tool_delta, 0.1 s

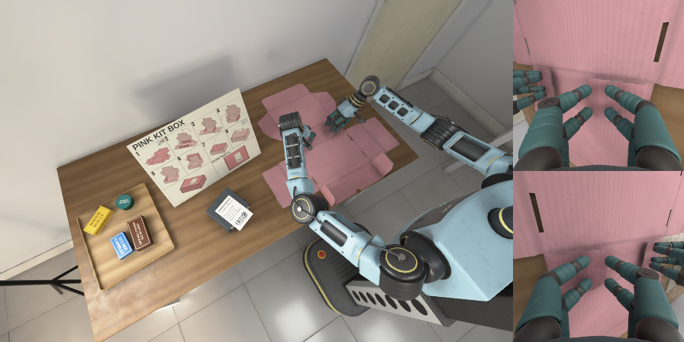R 352 865 618, -42 88 -23, -77 -47 -43, 20, tips 19 -19 131, 19 17 131, -19 17 131, -19 -18 131. L 220 866 545, 41 88 23, -77 47 -43, 17, tips 18 16 131, 19 -17 131, -19 -16 131, -19 17 131. Base. Camera 898, 1 91 42, 100 -1 0

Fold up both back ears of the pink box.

R500508479505500500498t500501500i500500500m500500500r500500500 L500491479495500500501t500501500i500500500m500499500r500500500 B500500500
